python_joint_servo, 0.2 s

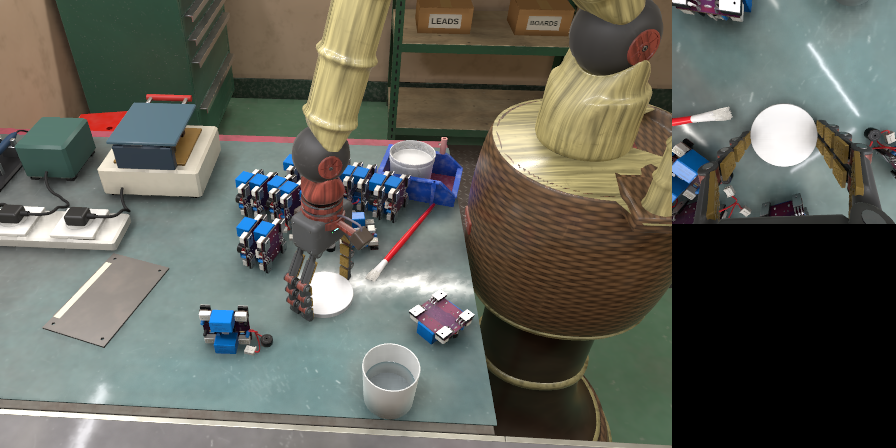R joints -24 33 22 110 0 15 60, 469 199 14, 0 0 -100, 60 80 0, 101. Torso joints 248. Camera 407 876 722, 5 -77 -64, -100 -6 0
arm.servo_j([-0.424, 0.569, 0.390, 1.915, 0.008, 0.265, 1.055])
arm.gripper.move(0.101)
torso.move(0.248)

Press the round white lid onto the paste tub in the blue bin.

arm.servo_j([-0.424, 0.553, 0.385, 1.924, 0.007, 0.278, 1.056])
arm.gripper.move(0.091)
